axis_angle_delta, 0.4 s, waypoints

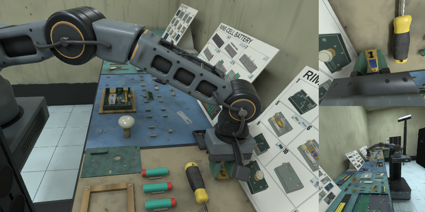R -149 -592 834, 0 0 -100, 4 100 0, 27. Base. Camera -488 -370 1225, 85 -15 -51, -15 -99 4

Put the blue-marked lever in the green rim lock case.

position: 2.0 1.3 5.4; rotation: 0.00 0.00 1.00 10.9; gripper: 1.8
base: 0.0 0.0 0.0
